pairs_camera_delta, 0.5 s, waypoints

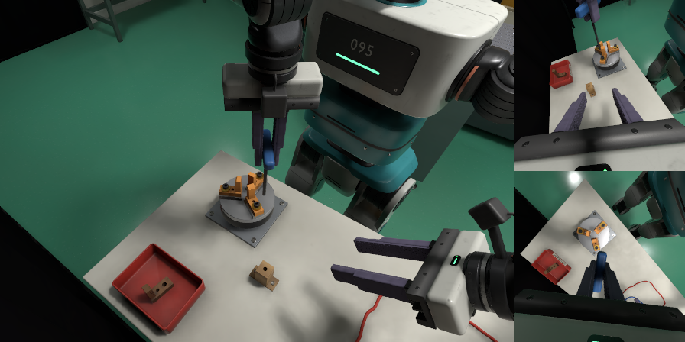R 17 -25 513, -2 64 77, 100 -4 6, 17. L 152 140 471, -59 9 80, 69 -46 56, 60. Base. Camera 634, 2 -65 -76

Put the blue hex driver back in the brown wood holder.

R: position x=+4 y=+97 z=-26 rotation rx=+0.5 ry=-27.5 rz=-31.5 grip=-17 | L: rotation rx=+0.1 ry=+0.0 rz=+0.1
